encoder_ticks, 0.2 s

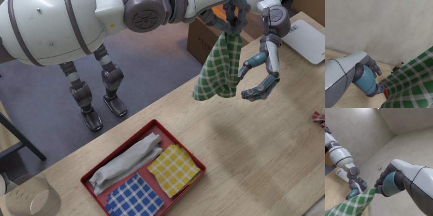R joints 137 28 -92 95 113 -25 -21, 749 198 1304, 34 48 -81, 7 84 53, 0, tips 19 52 154, 30 62 155, 7 62 154. L joints 100 65 -77 91 142 -34 9, 806 258 1061, -9 -91 -41, -100 9 0, 30, tips 21 -33 153, 30 -83 154, 6 -83 154. Torso joints 429. Base. Camera 1067 -233 1790, -41 29 -87, 58 81 0
3608,2366,1005,3133,3332,1766,1804,0,19,52,154,30,62,155,7,62,154,3181,2792,1175,3084,3666,1661,2146,30,21,-33,153,30,-83,154,6,-83,154,429,0,0,2048

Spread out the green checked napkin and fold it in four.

3608,2366,1005,3133,3333,1766,1804,0,26,87,137,28,39,144,7,53,149,3182,2787,1170,3098,3652,1679,2162,30,21,-33,153,30,-83,154,6,-84,154,429,0,0,2048
